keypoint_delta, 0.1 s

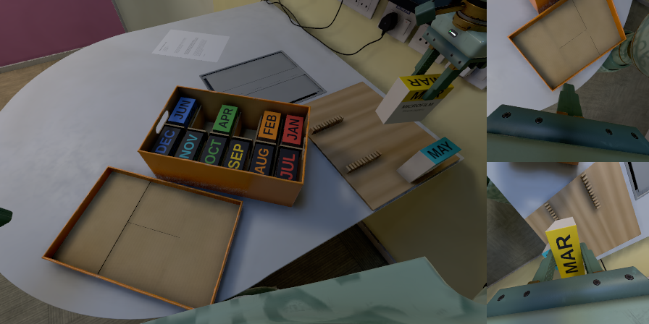R 377 297 382, 1 100 -1, -12 1 99, 45. L -367 318 106, 25 97 -3, 45 -14 -88, 0. Base. Head -11 57. Camera 542, 0 84 54, 100 0 0

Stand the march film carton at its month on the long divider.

R467499503489502505511500497 L500500500 B500500500
